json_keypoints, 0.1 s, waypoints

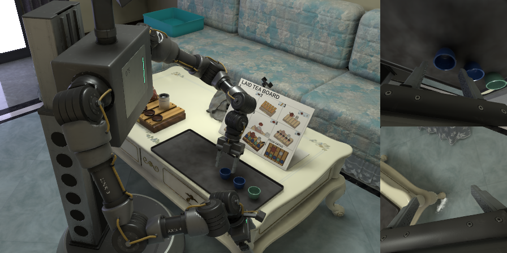R 559 -189 547, 47 14 -87, 13 -99 -9, 110. L 422 211 515, -12 -32 -94, 93 -36 0, 65. Base. Camera 522 -1007 1505, -17 82 -54, 98 21 0
{"right": {"points": [502.2, -206.1, 651.6, 550.5, -124.7, 553.3, 567.4, -253.0, 541.2]}, "left": {"points": [436.6, 249.5, 628.2, 461.4, 196.0, 515.3, 382.0, 226.8, 515.4]}, "base": [0.0, 0.0, 0.000]}

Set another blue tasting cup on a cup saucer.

{"right": {"points": [502.2, -205.7, 652.0, 550.4, -124.4, 553.6, 566.8, -252.8, 541.4]}, "left": {"points": [436.3, 249.8, 614.8, 461.3, 196.3, 501.9, 381.8, 227.1, 501.9]}, "base": [0.0, 0.4, 0.000]}
